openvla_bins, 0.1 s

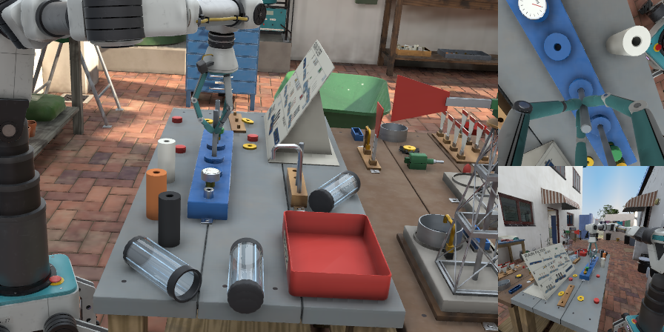R -80 -89 1486, -8 91 40, -54 -37 75, 4, tips 0 -5 197, 9 4 198, -10 6 197. Base. Camera 574, 6 -93 -36

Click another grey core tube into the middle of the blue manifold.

129 126 127 128 128 128 40 128 128 128 128 128 128 128 128 128 128 128 128
